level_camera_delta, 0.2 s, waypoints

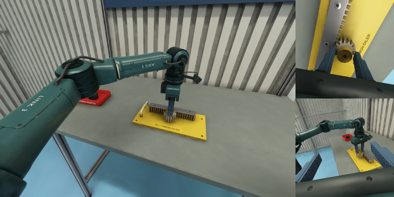R 325 87 155, -81 7 58, 57 -10 82, 110. L 96 311 431, 0 100 0, -20 0 -98, 40. Base. Camera 382, 0 52 86, 100 0 0

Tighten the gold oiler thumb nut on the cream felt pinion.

L500500500500442500500 B500500500
